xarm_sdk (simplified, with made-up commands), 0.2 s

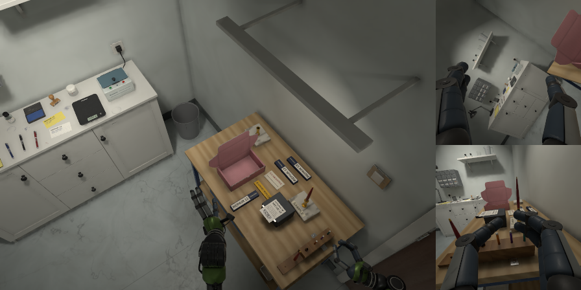R 521 -304 154, 88 46 4, 47 -88 -2, 17, tips 0 -18 146, 12 17 146, -12 17 147. L 657 231 411, 97 26 2, 13 -41 -90, 126, tips 0 75 145, 12 -74 147, -12 -74 147. Base. Camera 187 148 1467, 55 2 -83, -3 -100 -5
right.set_servo_cartesian([521.5, -304.0, 153.6, -30.6, -87.4, -121.6])
right.set_gripper_position(116)
right.move_thumb(0.0, -17.5, 145.7)
right.move_index(11.5, 17.0, 146.2)
right.move_middle(-11.5, 16.7, 147.1)
left.set_servo_cartesian([657.0, 231.0, 410.6, -88.9, -25.3, -75.6])
left.set_gripper_position(850)
left.move_thumb(0.0, 75.2, 145.4)
left.move_index(11.5, -74.1, 146.5)
left.move_middle(-11.5, -74.1, 146.5)
base.move(0.0, 0.0, 0.0)

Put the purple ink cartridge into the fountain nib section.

right.set_servo_cartesian([541.3, -294.8, 96.5, -50.1, -89.5, -100.0])
right.move_thumb(0.0, -17.5, 145.2)
right.move_index(11.5, 17.1, 146.1)
right.move_middle(-11.5, 17.5, 146.7)
left.set_servo_cartesian([657.2, 230.8, 410.5, -88.8, -25.3, -75.7])
base.move(0.0, 0.1, 0.0)
